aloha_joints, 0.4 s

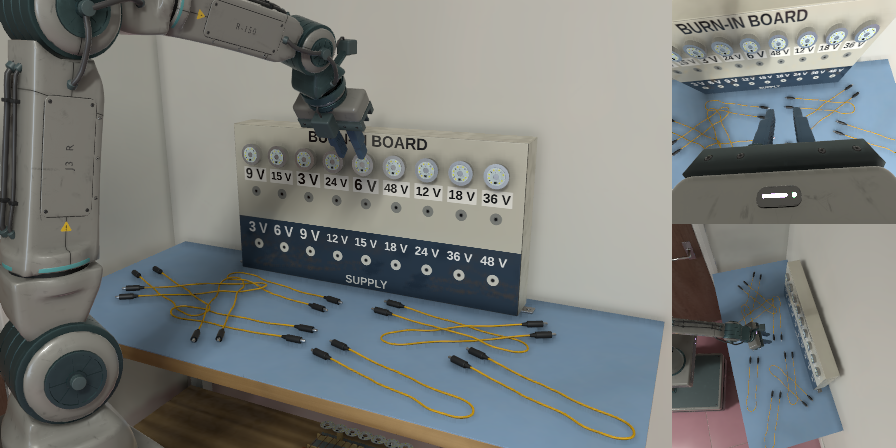R joints 11 2 9 102 15 38 -23, 599 17 335, 62 14 -77, 22 -97 0, 26. Torso joints 430. Base. Camera -253 -696 545, 72 63 -29, 66 -75 -2
[0.191, 0.042, 0.160, 1.778, 0.254, 0.670, -0.405, 0.23, 0.430, 0.000, 0.000, 0.000]

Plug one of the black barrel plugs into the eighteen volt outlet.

[0.224, 0.113, 0.174, 1.789, 0.400, 0.636, -0.653, 0.32, 0.430, 0.000, 0.000, 0.000]
